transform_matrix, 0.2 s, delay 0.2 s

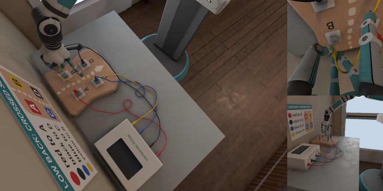R 794 -182 125, 28 -2 -96, 94 19 27, 6, tips 0 -16 147, 95 -31 143, 6 6 149, -7 5 147, -90 -29 145. Base. Camera 835 265 804, -29 -10 -95, -64 76 11
matrix: -0.182 0.944 0.276 0.794 0.981 0.194 -0.017 -0.182 -0.070 0.268 -0.961 0.125; gripper: 0.006; thumb: 0.000 -0.016 0.147; index: 0.095 -0.031 0.143; middle: 0.006 0.006 0.149; ring: -0.007 0.005 0.147; little: -0.090 -0.029 0.145
base: 0.000 0.000 0.000

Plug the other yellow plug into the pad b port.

matrix: -0.181 0.942 0.283 0.795 0.981 0.194 -0.017 -0.181 -0.071 0.275 -0.959 0.118; gripper: 0.000; thumb: 0.000 -0.011 0.145; index: 0.103 -0.034 0.137; middle: 0.001 0.000 0.145; ring: -0.001 0.001 0.144; little: -0.095 -0.031 0.142
